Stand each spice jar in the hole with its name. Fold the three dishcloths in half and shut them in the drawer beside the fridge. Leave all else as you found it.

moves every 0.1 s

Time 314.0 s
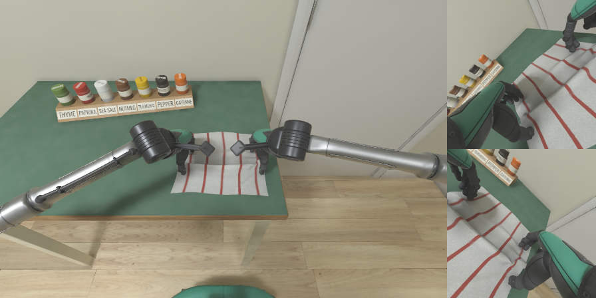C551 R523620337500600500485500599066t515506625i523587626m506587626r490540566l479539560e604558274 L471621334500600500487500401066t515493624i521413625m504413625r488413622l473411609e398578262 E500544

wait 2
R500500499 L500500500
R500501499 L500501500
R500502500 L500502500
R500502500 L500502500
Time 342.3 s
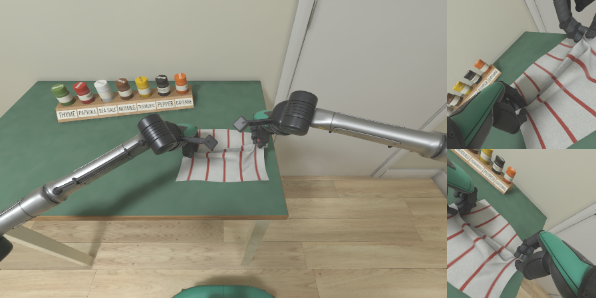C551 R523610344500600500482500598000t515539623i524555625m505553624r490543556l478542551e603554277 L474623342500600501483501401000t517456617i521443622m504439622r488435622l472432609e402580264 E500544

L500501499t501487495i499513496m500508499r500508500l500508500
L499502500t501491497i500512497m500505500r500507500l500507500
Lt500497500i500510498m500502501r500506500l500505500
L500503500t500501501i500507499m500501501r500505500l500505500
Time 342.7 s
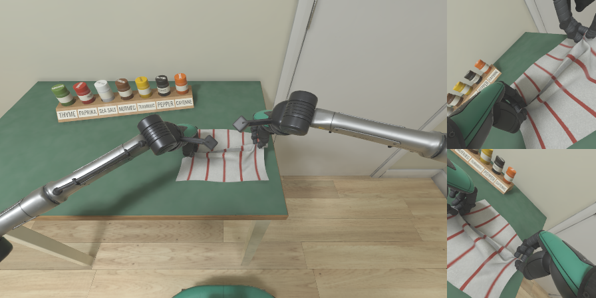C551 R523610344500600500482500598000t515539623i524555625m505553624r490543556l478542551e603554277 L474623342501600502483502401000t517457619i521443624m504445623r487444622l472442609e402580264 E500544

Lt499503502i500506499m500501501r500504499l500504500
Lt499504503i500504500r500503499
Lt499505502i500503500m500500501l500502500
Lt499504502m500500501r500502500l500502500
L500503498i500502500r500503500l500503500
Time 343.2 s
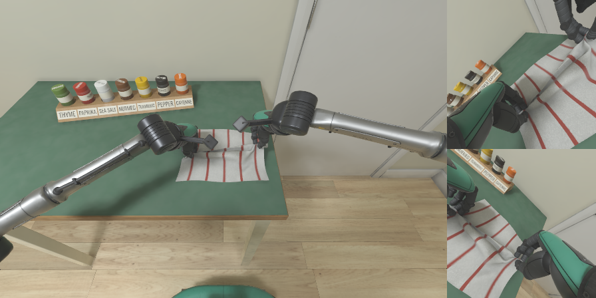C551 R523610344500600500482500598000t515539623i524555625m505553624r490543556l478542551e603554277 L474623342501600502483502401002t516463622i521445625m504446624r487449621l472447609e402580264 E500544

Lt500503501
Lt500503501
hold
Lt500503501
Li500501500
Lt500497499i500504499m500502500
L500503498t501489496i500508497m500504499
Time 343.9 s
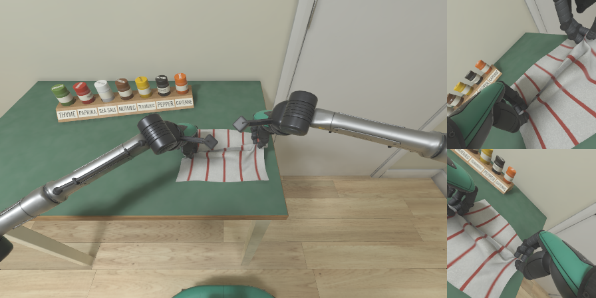C551 R523610344500600500482500598000t515539623i524555625m505553624r490543556l478542551e603554277 L474622342501600502484502401002t515463623i521446625m504447625r487451621l472449609e402580264 E500544

Lt502480493i499513495m500506498r500501500l501501500
L500502498t502481492i499514494m500506497
hold
Lt502481492i500515494m501506497r500501500l500501500
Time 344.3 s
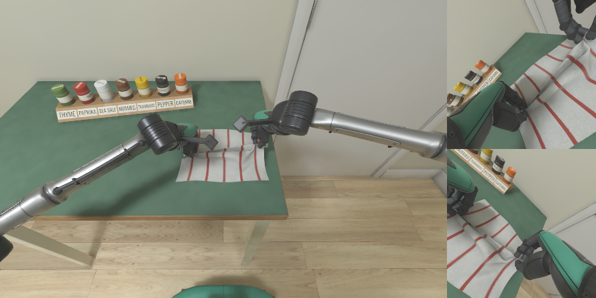C551 R523610344500600500482500598000t515539623i524555625m505553624r490543556l478542551e603554277 L474622342501600502483502401000t515460622i520446625m504449624r487452621l473450609e402580264 E500544

L499502499
Lm501506498
Li498515494m500507498
hold
Lt501480492i498516494
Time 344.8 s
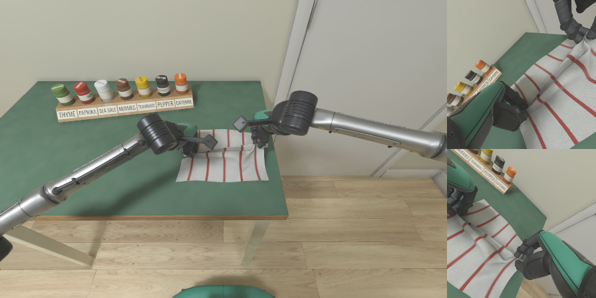C551 R523610344500600500482500598000t515539623i524555625m505553624r490543556l478542551e603554277 L474622342501600502483502401000t516460623i521447626m504450625r487453621l472451610e402580264 E500544

Lm501506497
Lm501507497
Lt501479491i495516494
R500498500 L500500499t500478491
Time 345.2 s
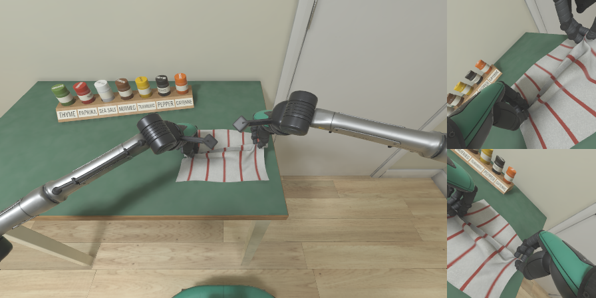C551 R523610344500600500482500598000t515539623i524555625m505553624r490543556l478542551e603554277 L474622342501600502483502401000t517460623i523448626m504452625r487453621l472451610e402580264 E500544

R500495500 L500497499i496517493m500506497
R500492500 L499492500m500506497
R500490500 L499487500t502478490
R500488500500499500500 L500484500t501478490i500519492
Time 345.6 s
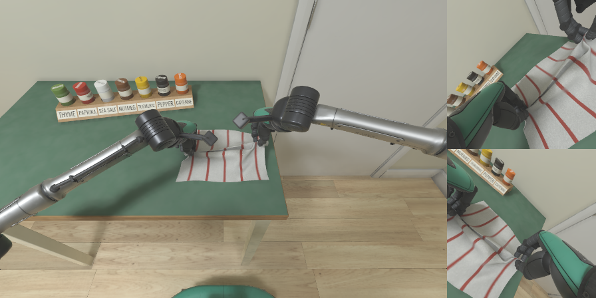C551 R523607344500600500482500598000t515539623i524555625m505553624r490543556l478542551e603553277 L474619342501600501483501401000t517460623i519447626m503453624r487453621l472451610e402579265 E500544

R501487500 L500483500m502506497
R500487500 L500483501499501501500
R499487500 L500483501t499477490m501505498
R499487500 L500482500
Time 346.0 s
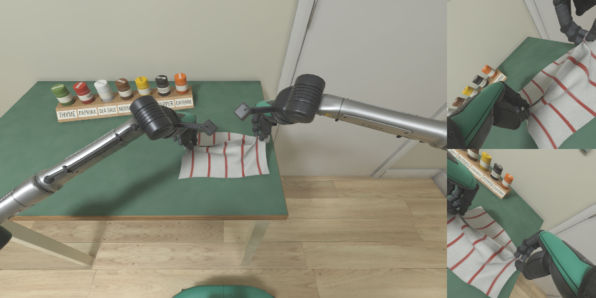C551 R523602344500600500481500598000t515539623i524555625m505553624r490543556l478542551e603551277 L474612342500600501483501402000t520460623i526448626m505455624r487453621l472451610e402577267 E500544

R500487500 L499483499
R500486500 L499483500
R500486500499499500500 L500483500
R500487500 L500483500
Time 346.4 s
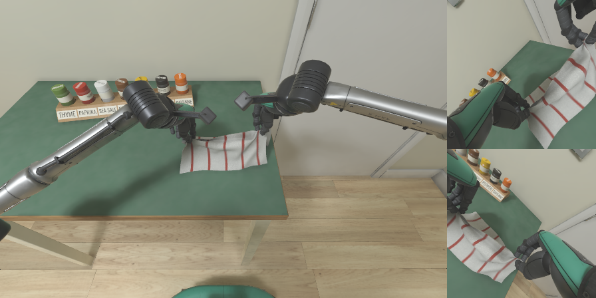C551 R523596344500600500480500598000t515539623i524555625m505553624r490543556l478542551e604548278 L474604342500600501483501402000t521459623i526447626m504456624r487453621l472451610e402575269 E500544

R500487500 L499483500
R500487500 L499482500
R500487499 L499482500499501500500
R500486500 L500483500
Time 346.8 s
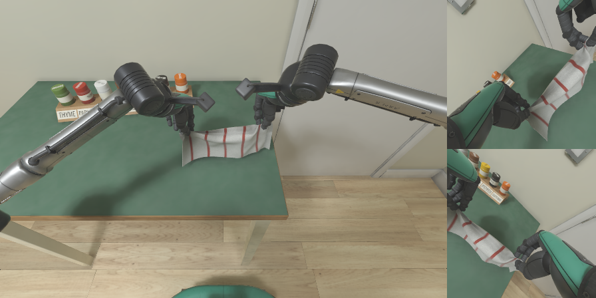C551 R523590344500600500480500598000t515539623i524555625m505553624r490543556l478542551e604546278 L473597342500600500482500402000t521459623i526447626m504456624r487453621l472451610e402573271 E500544

R500486500 L500483500
R500487500 L500483500e499492506
R500487500 L499483501
R500487500 L499483500
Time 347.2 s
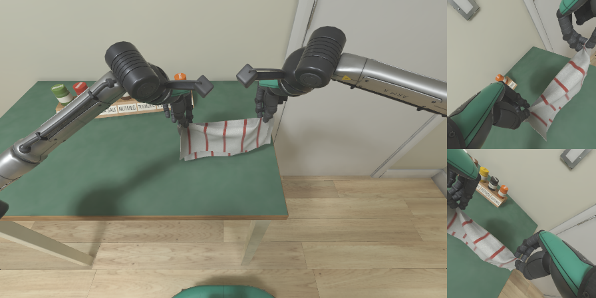C551 R523585344500600500480500598000t515539623i524555625m505553624r490543556l478542551e604544279 L473590342500600500482500402000t521459623i526447626m504456624r487453621l472451610e402570274 E500544

R500487499500499500500 L500482500
R500487500 L500483500
R500487500 L499483500
R500487500 L499484500
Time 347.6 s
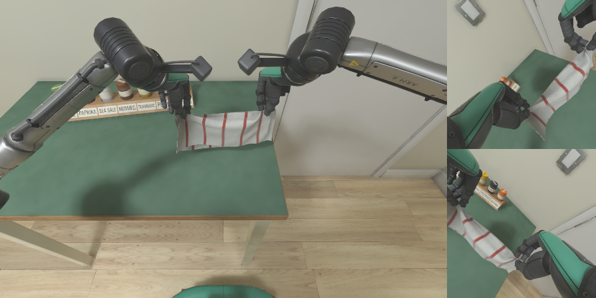C551 R523579344500600500479500598000t515539623i524555625m505553624r490543556l478542551e604542279 L473582342500600500482500402000t521459623i526447626m504456624r487453621l472451610e403568276 E500544

R500489500 L500486500
R500492500 L500489500
R500494500 L499492500
R500496500 L500495500500501500500
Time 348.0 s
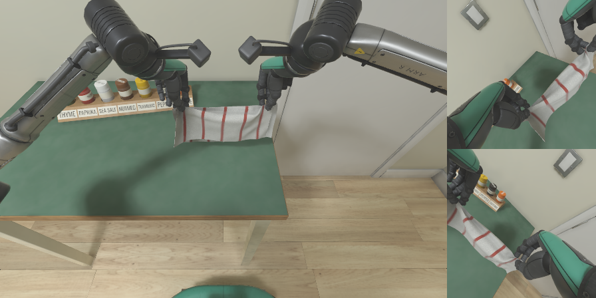C551 R523575344500600500479500598000t515539623i524555625m505553624r490543556l478542551e604541280 L473577343500600500482500402000t521459623i526447626m504456624r487453621l472451610e404566278 E500544

hold
hold
hold
hold
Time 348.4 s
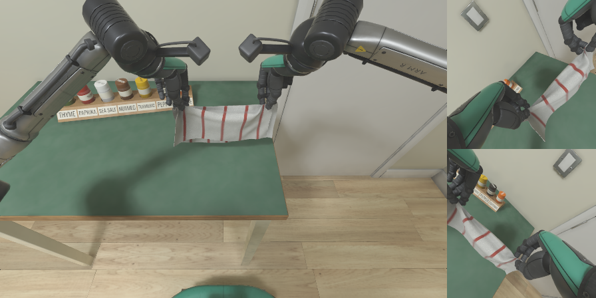C551 R523575344500600500479500598000t515539623i524555625m505553624r490543556l478542551e604541280 L473577343500600500481500402000t521459623i526447626m504456624r487453621l472451610e404566278 E500544

hold
hold
B500501501
B502505505
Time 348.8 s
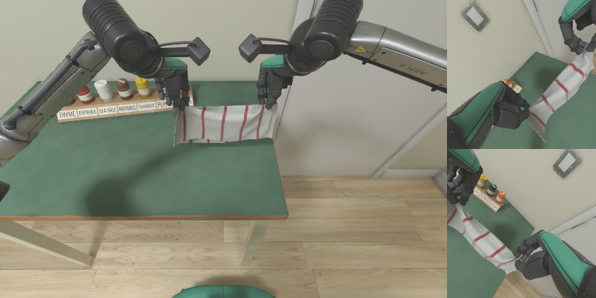C551 R523575344500600500479500598000t515539623i524555625m505553624r490543556l478542551e603541280 L473577343500600500481500402000t521459623i526447626m504456624r487453621l472451610e403566278 E500544

B503510509
B504514513
B506519517
B507524521
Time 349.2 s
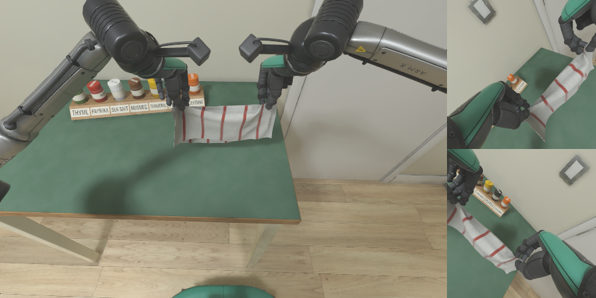C551 R523575344500600500479500598000t515539623i524555625m505553624r490543556l478542551e602541281 L473577343500600500481500402000t521459623i526447626m504456624r487453621l472451610e402566278 E500544

B508528525
B509531529
B510536533
B511540536
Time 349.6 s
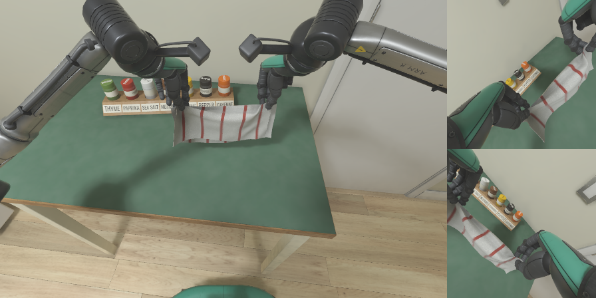C551 R523575344500600500479500598000t515539623i524555625m505553624r490543556l478542551e603541280 L473577343500600500481500402000t521459623i526447626m504456624r487453621l472451610e403566278 E500544

Lt498477490 B513544540
B514548544
B514551546
B514554549
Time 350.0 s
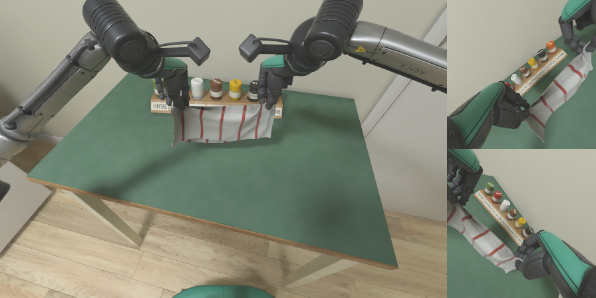C551 R523575344500600499479501598000t516539623i524555625m505553624r490543556l478542551e603541279 L473577342500600500481500402000t521459624i527447627m504456624r487453621l472451610e403566277 E500544

B515557552
B516560554
B517563557
B517565559
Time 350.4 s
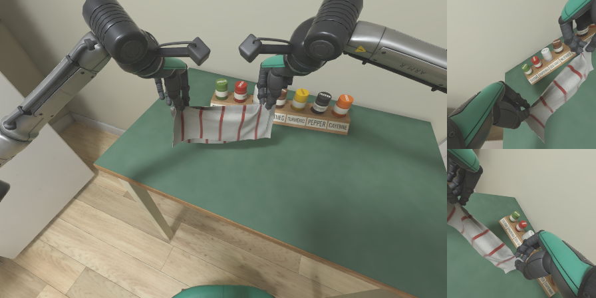C551 R523575344500600499479501598000t516539623i524555625m505553624r490543556l478542551e603541280 L473577343500600500481500402000t520459624i527447626m504455624r487453621l472451610e403566278 E500544

R498499499 B517567560
B518569562
L499499498 B518570563
B518570564
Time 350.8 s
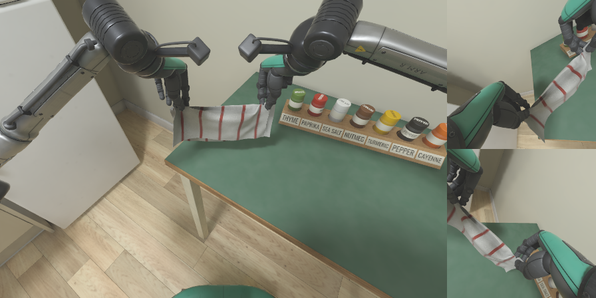C551 R523575344500600499479501598000t516539623i524555625m505553624r490543556l478542551e603541280 L473577343500600500481500402000t520459624i527447626m504455624r487453621l472451610e403566277 E500544

B518571565
B518572565
B518573565
B519573565
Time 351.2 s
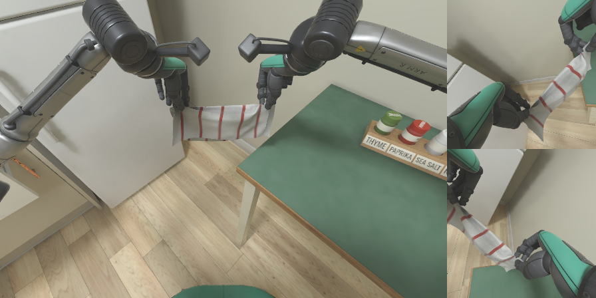C551 R523575344500600499479501598000t516539623i524555625m505553624r490543556l478542551e603541280 L473577342500600500481500402000t520459624i527447626m504455624r487453621l472451610e403566277 E500544

B519572565
B518571565
B517570563
R500499498501500500500 B518568562
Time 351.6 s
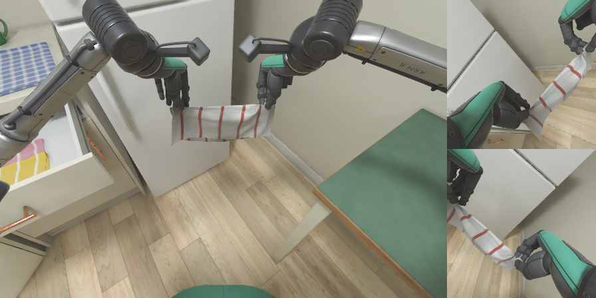C551 R523575344500600499479501598000t516539623i524555625m505553624r490543556l478542551e603541279 L473577342500600499481499402000t520459624i527447626m504455624r487453621l472451610e404566277 E500544

B517566561
B517565559
B517563556
B516560554
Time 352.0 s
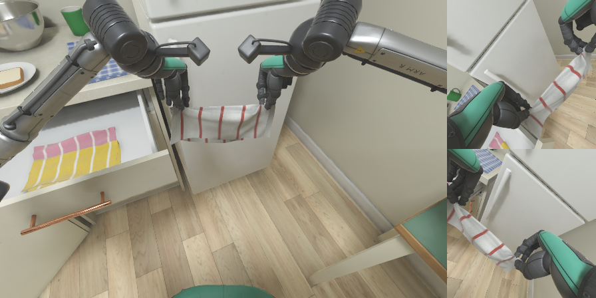C551 R523575344500600500479500598000t516539623i524555625m505553624r490543556l478542551e604541280 L473577342500600500481500402000t520459624i527448626m504455624r487453621l472451610e404566277 E500544

B515557552
Lm501505497 B515554549
B514551546
B513548544
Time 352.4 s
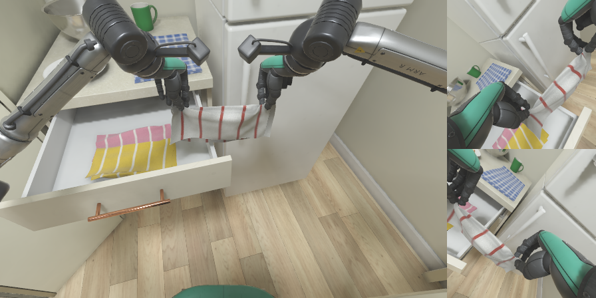C551 R523575344500600500479500598000t516539623i524554625m505553624r490543556l478542551e604541280 L473577342500600500481500402000t520459624i527448626m505454624r487453621l472451610e404566277 E500544

R501499499 B512544540
B511540536
Lm499506497 B510536533
B510532530
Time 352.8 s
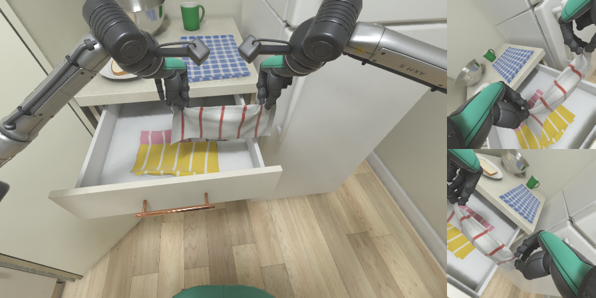C551 R523575344500600500479500598000t516539623i524554625m505553624r490543556l478542551e604541280 L473577343500600500481500402000t520459624i527448626m505454625r487453621l472451610e404566278 E500544

B509528526
B507524521
B505519517
B504514513
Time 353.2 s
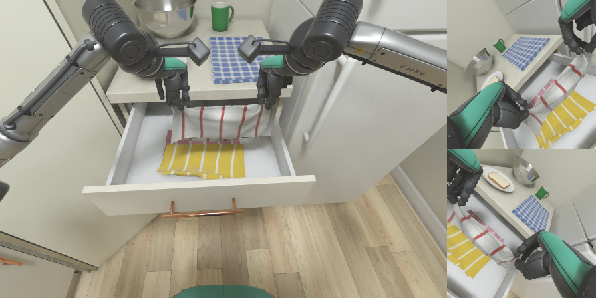C551 R523575344500600500479500598000t516539623i524554625m505553624r490543556l478542551e603541280 L473577342500600500481500402000t519459624i527448626m503455624r487453621l472451610e403566277 E500544

B503510509
B502505505
hold
hold
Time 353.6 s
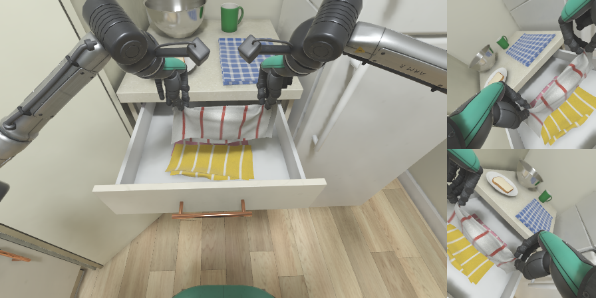C551 R523575344500600500479500598000t516539623i524554625m505553624r490543556l478542551e604541280 L473577343500600500481500402000t519459624i527448626m503455624r487453621l472451610e404566277 E500544

hold
hold
hold
hold
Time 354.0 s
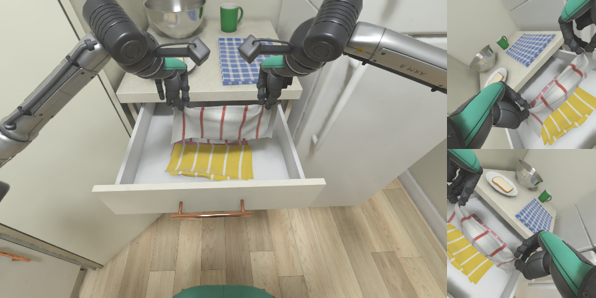C551 R523575344500600500479500598000t516539623i524554625m505553624r490543556l478542551e604541280 L473577343500600500481500402000t519459624i527448626m503455624r487453621l472451610e404566278 E500544

hold
hold
hold
hold
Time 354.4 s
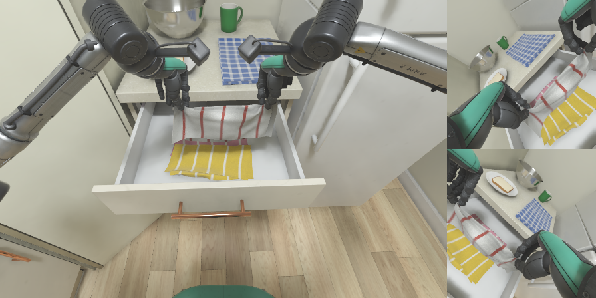C551 R523575344500600500479500598000t516539623i524554625m505553624r490543556l478542551e604541280 L473577343500600500481500402000t519459624i527448626m503455624r487453621l472451610e403566278 E500544

hold
hold
hold
hold
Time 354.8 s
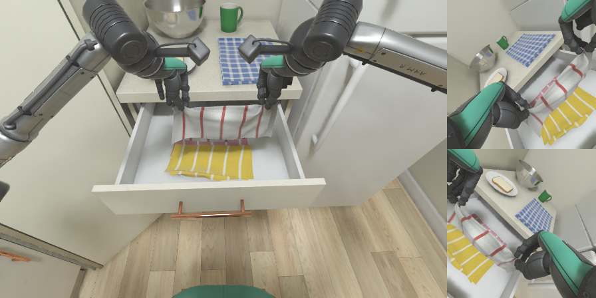C551 R523575344500600500479500598000t516539623i524554625m505553624r490543556l478542551e604541280 L473577343500600500481500402000t519459624i527448626m503455624r487453621l472451610e404566278 E500544

R498503499 L498503498
R496506498 L497506497
R495510496500499500500 L495509496
R494513496 L493512495500499500500
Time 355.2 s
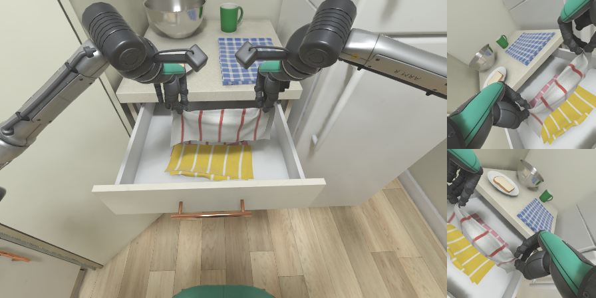C551 R522578343500600500478500598000t516539623i524554625m505553624r490543556l478542551e603542280 L471579342500600500481500402000t519459624i527448626m503455624r487453621l472451610e402567276 E500544

R492515495500499500500 L492515494
R491516495500499500500 L492516494
R492517495500499500500 L492516493500499500500
R492517494500498500500 L491516493
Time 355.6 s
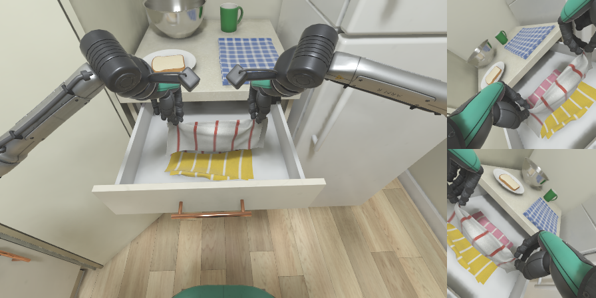C551 R519585342500600500477500597000t516539623i524554625m505553624r490543556l478542551e602545281 L468586339500600500482500402000t519459624i527448626m503455624r487453621l472451610e398569270 E500544

R492517494 L492517494
R493517496 L494517495
R495518497 L495518496500499500500
R497518498 L497519497
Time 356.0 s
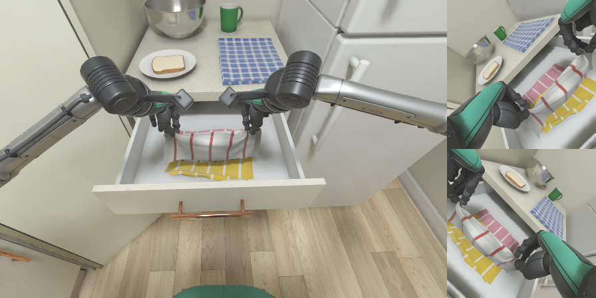C551 R516593340500600500476500597000t516539623i524554625m505553624r490543556l478542551e601548281 L465594336500600500483500401000t519459624i527448626m503455624r487453621l472451610e395571265 E500544

R499519499500499501500 L499519499
R500519500 L500518501
R500516504 L500517505
R500515508 L500515508
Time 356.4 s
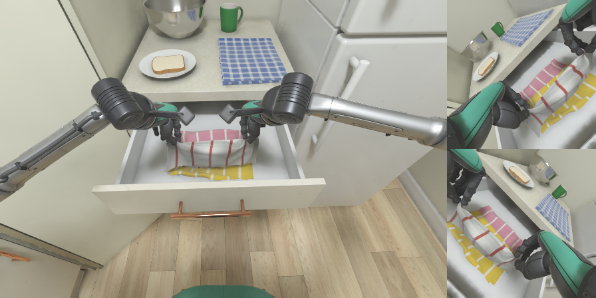C551 R515601340499600500475500597000t516539623i524554625m505553624r490543556l478542551e600551280 L465602337500600500483500401000t519459624i527448626m503455624r487453621l472451610e394573263 E500544

R499513512 L500513512
R500512515 L499512515
R500511516 L499511516
R499511516 L500510516
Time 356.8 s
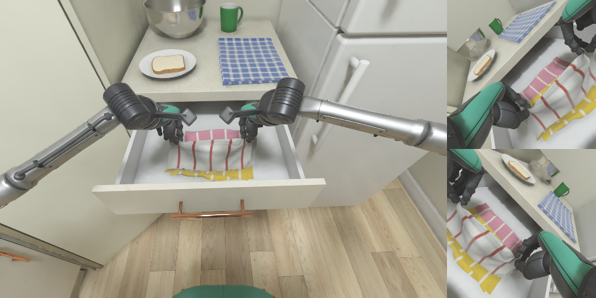C551 R515606346500600499475500597000t516539623i524554625m505553624r490543556l478542551e598553282 L464608343500600499483499401000t519459624i527448626m503455624r487453621l472451610e397575264 E500544

R499511516 L500510516
R500511516 L499511516
R500511516 L499511516
R500511516 L500511516
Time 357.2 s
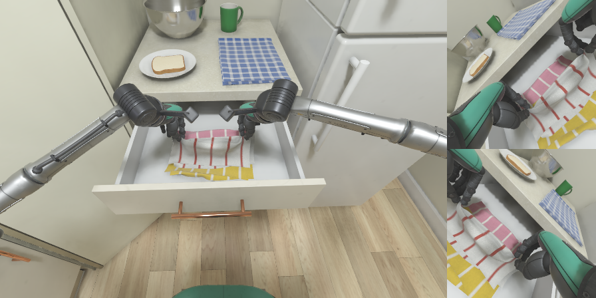C551 R515611353500600499475500597000t516539623i524554625m505553624r490543556l478542551e594555284 L464613350500600499483499401000t519459624i527448626m503455624r487453621l472451610e401576267 E500544

R499511516 L500510516
R499511516 L499510516
R500511516 L499510516e506499507
R500510516 L500511516
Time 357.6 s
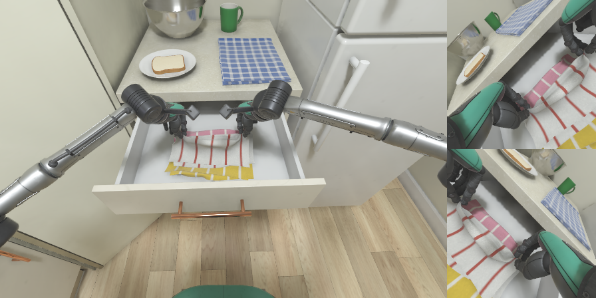C551 R514616361500600499475500597000t516539623i524554625m505553624r490543556l478542551e589557286 L464618357500600499483499401000t519459624i527448626m503455624r487453621l472451610e404576270 E500544

R499510516 L499510516
R499510516 L499510516
R500510515 L499510515
R500508513 L500508513
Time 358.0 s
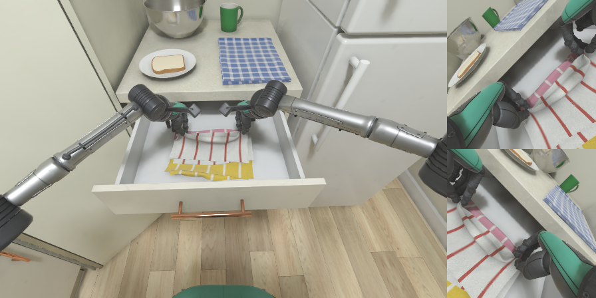C551 R514621367500600499475501597000t516539623i524554625m505553624r490543556l478542551e584558288 L464622364500600499483499401000t519459624i527448626m503455624r487453621l472451610e408577273 E500544

R499506510 L500506510501500500500
R500504507 L500504507
R500502504
L500500501
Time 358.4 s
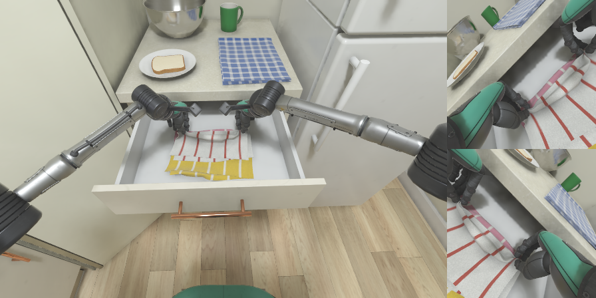C551 R514623371500600499475500597000t516539623i524554625m505553624r490543556l478542551e582559289 L464624368500600500483500401000t519459624i527448626m503455624r487453621l472451610e410577274 E500544

hold
hold
R500499500499500499500 L500499500499500500500
R500499501498500499500 L500498500498500500500
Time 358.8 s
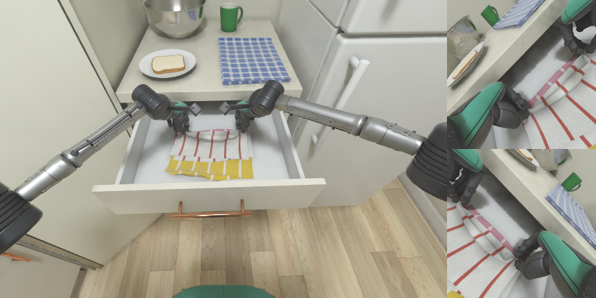C551 R514623371500600499475501597000t516539623i524554625m505553624r490543556l478542551e581559289 L463624368500600499483499401000t519459624i527448626m503455624r487453621l472451610e411577275 E500544

R500498502497500499500 L499498501496500500500
R501497502496500499500 L499498502495500501500
R501497502495500498500 L499497503495500501500
R501497502494500498500 L499497502494500501500
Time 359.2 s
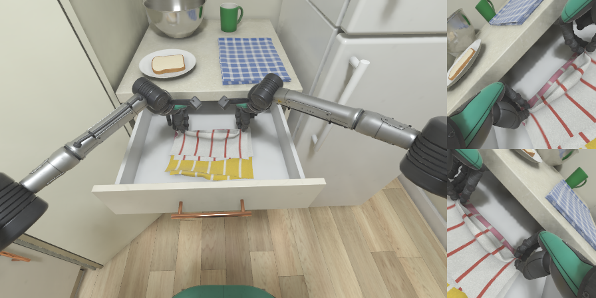C551 R514622372502600492475508596000t516539623i524554625m505553624r490543556l478542551e579557291 L463624368499600492483492402000t519459624i527448626m503455624r487453621l472451610e413575277 E500544

R500497502494500498500 L499497502494500501500
R500497502494500498500 L499497502494500501500
R501497502495501498500 L499497502495500501500
R501497502496500499500 L500497501495500501500
